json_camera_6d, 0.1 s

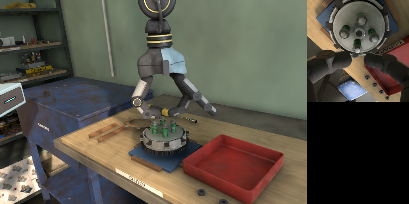R 28 36 610, 7 95 32, 99 -12 11, 18, tips 0 -22 158, 30 123 159, 0 19 160, -30 121 161. Camera 371, -7 -94 -32
{"arm": {"position": [0.028, 0.036, 0.610], "rotation": [-0.143, -0.303, 0.942, 0.987, -0.115, 0.113], "gripper": 0.018, "thumb": [0.000, -0.022, 0.158], "index": [0.030, 0.123, 0.159], "middle": [0.000, 0.019, 0.160], "ring": [-0.030, 0.121, 0.161]}}

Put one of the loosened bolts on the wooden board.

{"arm": {"position": [0.030, 0.048, 0.614], "rotation": [-0.218, -0.303, 0.928, 0.973, -0.139, 0.183], "gripper": 0.017, "thumb": [0.000, -0.021, 0.158], "index": [0.030, 0.126, 0.156], "middle": [0.000, 0.019, 0.160], "ring": [-0.030, 0.124, 0.157]}}
